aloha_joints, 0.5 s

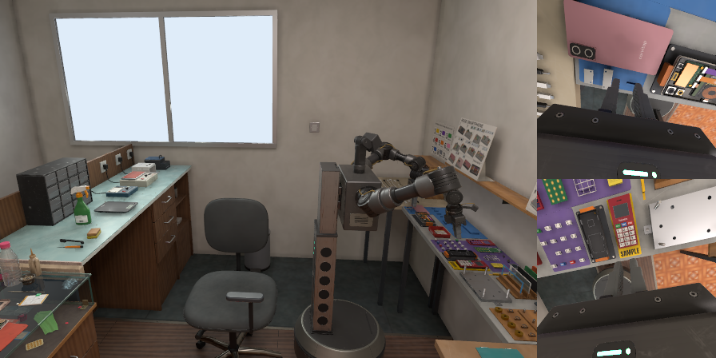R joints 136 43 -124 128 -67 10 -10, 476 -299 1014, 25 0 -97, 0 -100 -1, 13. L joints 114 50 -121 102 -75 12 -41, 509 402 906, 0 0 -100, -1 -100 0, 24. Torso joints 663. Base. Camera -318 -1877 1754, -7 96 -29, 100 7 0
[1.994, 0.877, -2.111, 1.781, -1.307, 0.216, -0.724, 0.22, 2.365, 0.753, -2.170, 2.226, -1.167, 0.179, -0.172, 0.12, 0.663, 0.000, 0.000, 0.000]

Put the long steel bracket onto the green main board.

[2.009, 0.949, -2.171, 1.774, -1.287, 0.197, -0.806, 0.22, 2.366, 0.752, -2.170, 2.226, -1.168, 0.180, -0.171, 0.12, 0.662, 0.000, 0.000, 0.000]
